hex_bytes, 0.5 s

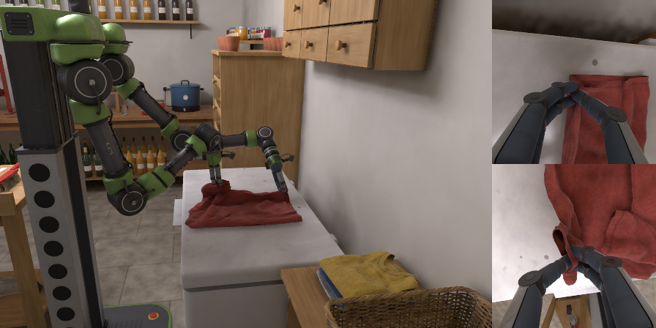R -106 528 1318, 11 99 9, -3 9 -100, 0, tips 0 -5 144, 12 2 147, -12 2 146. L 162 576 1362, 32 93 -18, 7 -21 -97, 0, tips 0 5 146, 12 -4 147, -12 -5 146. Base. Camera 1484, 0 32 95, 100 -1 0

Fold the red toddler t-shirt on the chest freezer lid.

8479DA7DB98E839690FFF80080080080080080080080080080C8B182AAC680B84DFFF800800800800800800800800800800800800
